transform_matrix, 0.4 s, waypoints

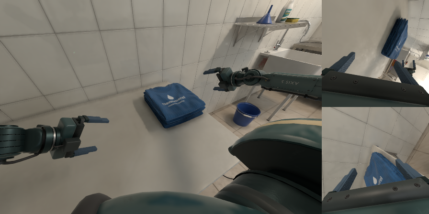R 489 -560 998, 89 2 -46, -38 -52 -76, 110. L 437 41 949, 26 -72 -64, 21 -61 77, 110. Base. Head -28 40. Camera 104 -40 1298, 68 -36 -64, -47 -88 0
right matrix: 0.258 -0.381 0.888 0.489 -0.853 -0.522 0.024 -0.560 0.455 -0.763 -0.459 0.998; gripper: 0.110
left matrix: 0.942 0.214 0.257 0.437 0.335 -0.605 -0.722 0.041 0.001 0.767 -0.642 0.949; gripper: 0.110
base: 0.000 0.000 0.000
head: -0.489 0.698

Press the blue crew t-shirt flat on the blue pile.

right matrix: 0.060 -0.221 0.973 0.525 -0.991 -0.133 0.031 -0.522 0.122 -0.966 -0.227 0.992
left matrix: 0.942 0.215 0.257 0.437 0.335 -0.604 -0.723 0.040 0.000 0.767 -0.641 0.949
